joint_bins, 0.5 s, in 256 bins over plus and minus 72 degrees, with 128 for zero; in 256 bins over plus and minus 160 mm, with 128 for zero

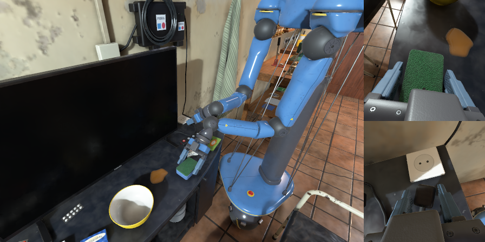R joints -44 12 88 -48 -99 85, 496 -39 782, 48 -56 -68, -76 -65 0, 49. L joints -3 0 100 -37 -68 53, 553 312 766, 52 53 -67, 71 -70 0, 78. Torso joints 598. Camera 612 846 1370, -5 -83 -55, -100 6 0

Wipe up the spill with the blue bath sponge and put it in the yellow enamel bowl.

128 128 128 128 128 128 217 128 128 128 128 128 128 117 128
